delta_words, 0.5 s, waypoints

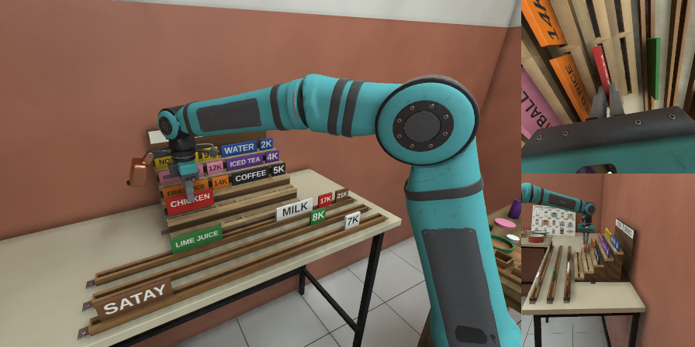R -220 363 672, 0 100 0, 45 0 -89, 7. Base. Camera 463, -1 40 92, 100 2 0

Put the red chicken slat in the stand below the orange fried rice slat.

R down 21 tipleft 1 close 7 B500500500
